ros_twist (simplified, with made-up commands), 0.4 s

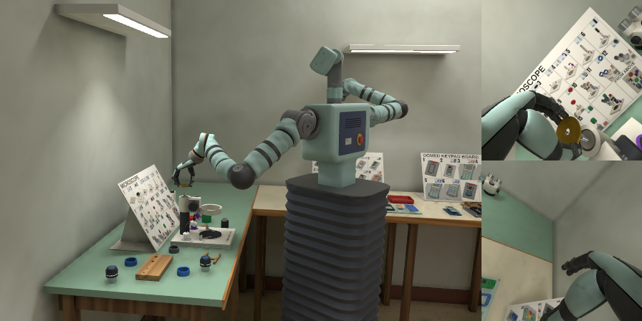R 303 -476 482, 1 0 -100, 100 7 1, 81, tips 13 -10 103, 18 89 104, 3 90 105. L 426 450 237, 0 -1 -100, -81 -59 1, 37, tips 12 -14 104, 20 -63 105, 5 -63 105. Base. Camera -843 1513 631, 66 -73 -17, -74 -67 2

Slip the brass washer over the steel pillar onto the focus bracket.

right_twist: {linear: {x: 0.000, y: 0.000, z: 0.000}, angular: {x: 0.00, y: 0.00, z: 0.00}}
right_gripper: {position: 0.081}
right_thumb: {thumb_x: 0.000, thumb_y: 0.000, thumb_z: 0.000}
right_index: {index_x: 0.000, index_y: 0.000, index_z: 0.000}
right_middle: {middle_x: 0.000, middle_y: 0.000, middle_z: 0.000}
left_twist: {linear: {x: 0.000, y: 0.000, z: -0.009}, angular: {x: 0.00, y: 0.00, z: 0.00}}
left_gripper: {position: 0.022}
left_thumb: {thumb_x: 0.000, thumb_y: 0.000, thumb_z: 0.000}
left_index: {index_x: 0.000, index_y: 0.000, index_z: 0.000}
left_middle: {middle_x: 0.000, middle_y: 0.000, middle_z: 0.000}
cmd_vel: {linear: {x: 0.000, y: 0.000}, angular: {z: 0.000}}
